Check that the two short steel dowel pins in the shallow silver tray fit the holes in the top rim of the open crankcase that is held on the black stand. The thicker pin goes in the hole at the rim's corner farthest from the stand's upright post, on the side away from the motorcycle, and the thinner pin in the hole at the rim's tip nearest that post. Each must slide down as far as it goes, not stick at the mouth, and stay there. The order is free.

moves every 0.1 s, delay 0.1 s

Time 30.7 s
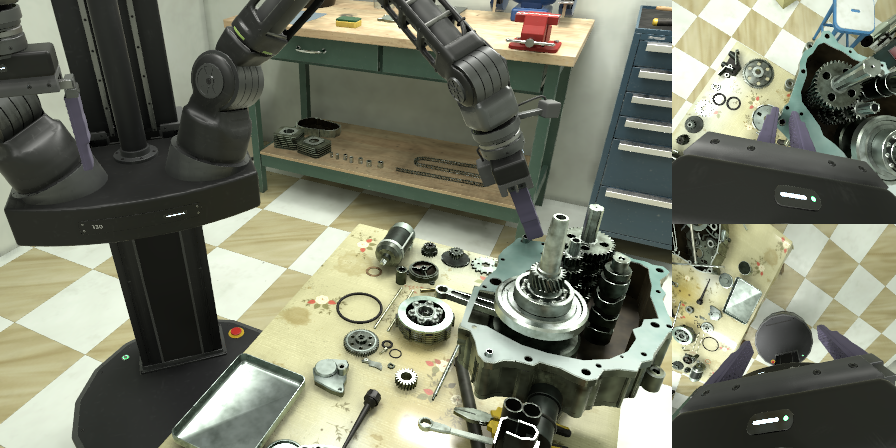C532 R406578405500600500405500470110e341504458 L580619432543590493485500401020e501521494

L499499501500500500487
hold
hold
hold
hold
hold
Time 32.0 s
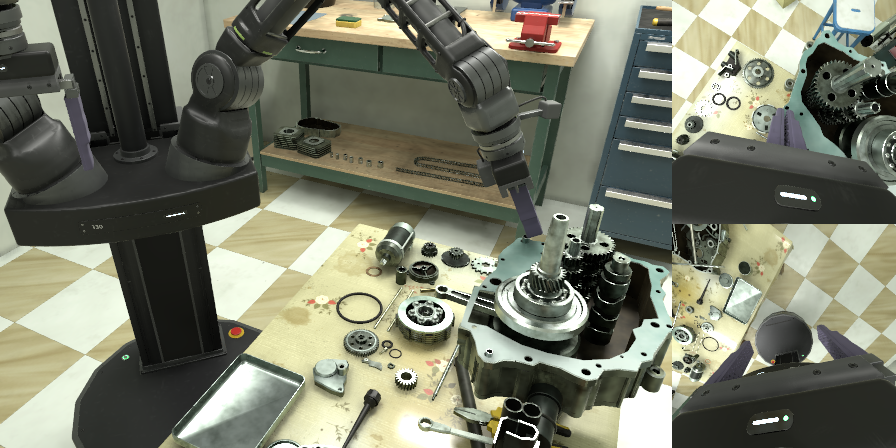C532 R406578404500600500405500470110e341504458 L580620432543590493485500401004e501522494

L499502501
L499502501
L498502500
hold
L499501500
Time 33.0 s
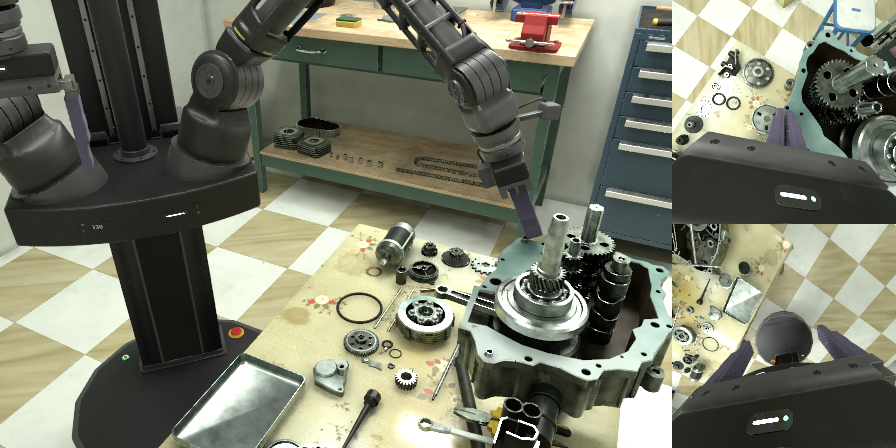C532 R406578404500600500405500470110e341505458 L580619432543590493485500401004e501522494

L481473503500500499518
L470477505
L462482506500500500519
L459484506
L459485506500500501510
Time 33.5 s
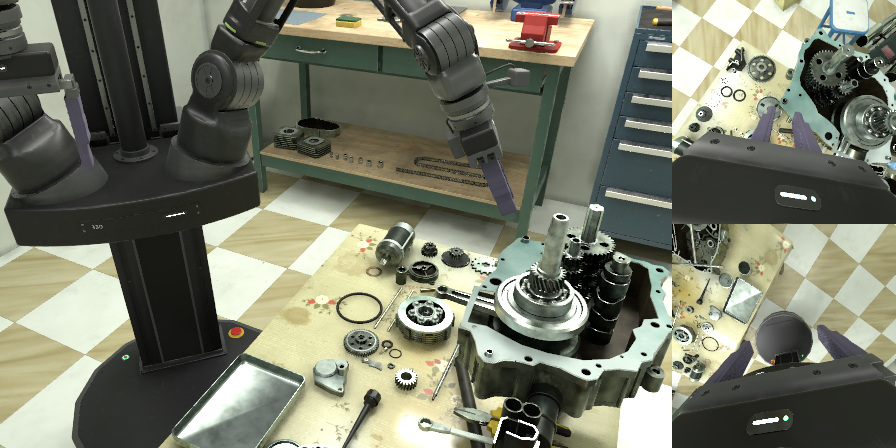C532 R406578405500600500405500470110e341504458 L566608434544590493484500401033e491513500

L466487505
L475491504
L486495503
hold
hold
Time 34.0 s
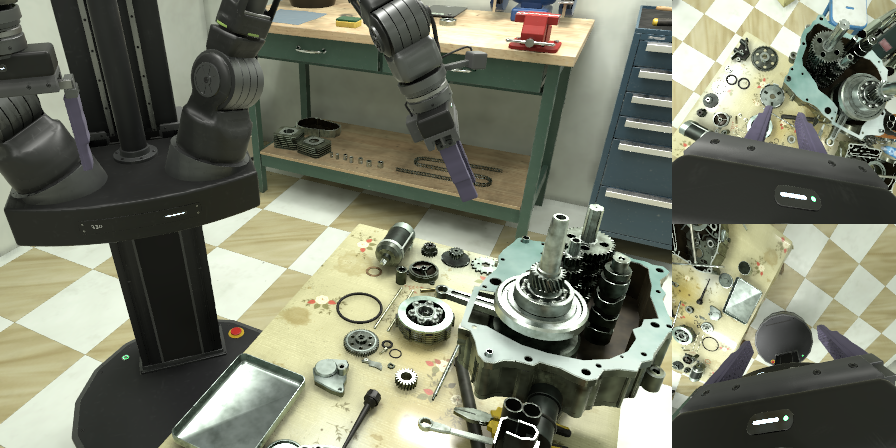C532 R406578404500600500405500470110e341504458 L553603436543590493484500401041e481508506

hold
hold
hold
hold
hold
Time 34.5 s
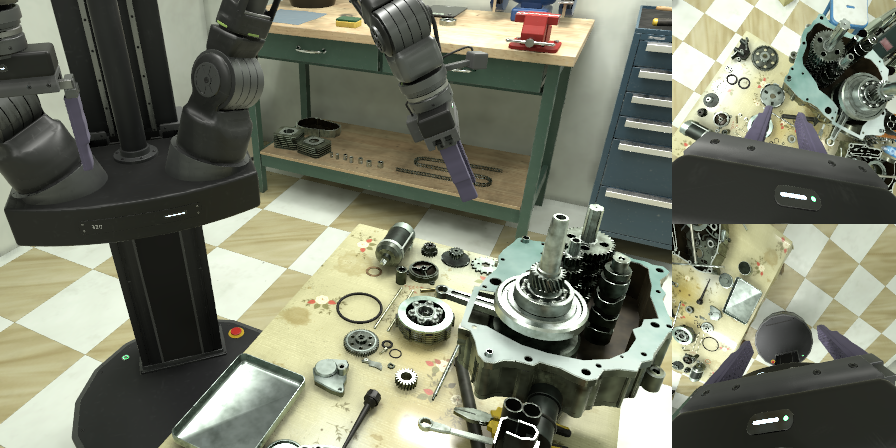C532 R406578404500600500405500470110e341504458 L553603436543590493484500401041e481508506

hold
hold
hold
hold
hold
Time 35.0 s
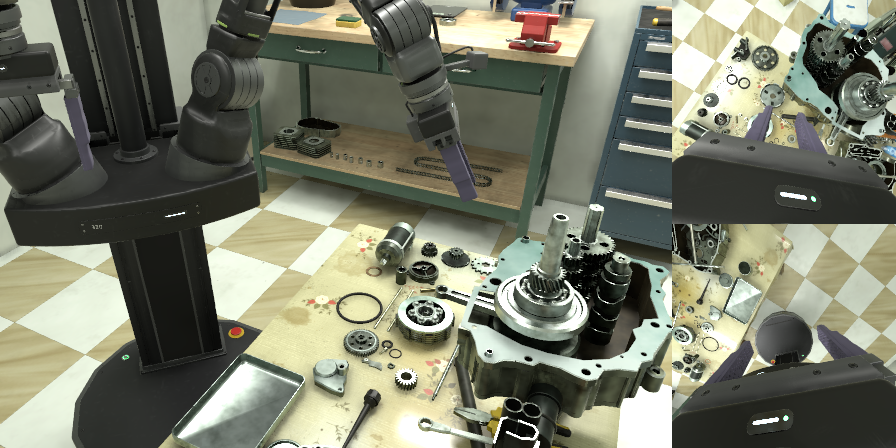C532 R406578404500600500405500470110e341504458 L553603436543590493484500401041e481508506

done
